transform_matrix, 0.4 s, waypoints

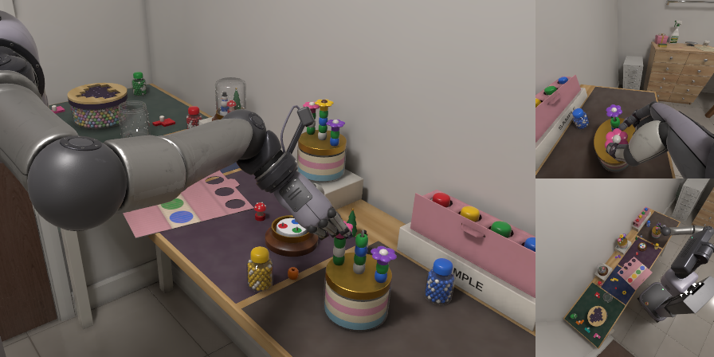R 507 -319 151, 67 16 -73, 3 -98 -19, 15, tips 14 20 104, 13 58 105, 6 37 53, -8 36 47. Base. Camera 151 -949 609, 31 82 -47, 94 -35 1
matrix: 0.744 0.031 0.667 0.507 -0.101 -0.982 0.159 -0.319 0.660 -0.186 -0.728 0.151; gripper: 0.015; thumb: 0.014 0.020 0.104; index: 0.013 0.058 0.105; middle: 0.006 0.037 0.053; ring: -0.008 0.036 0.047
base: 0.000 0.000 0.000

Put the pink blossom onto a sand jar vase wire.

matrix: 0.744 0.031 0.667 0.507 -0.101 -0.982 0.159 -0.319 0.660 -0.186 -0.728 0.149; gripper: 0.022; thumb: 0.014 0.014 0.104; index: 0.013 0.063 0.105
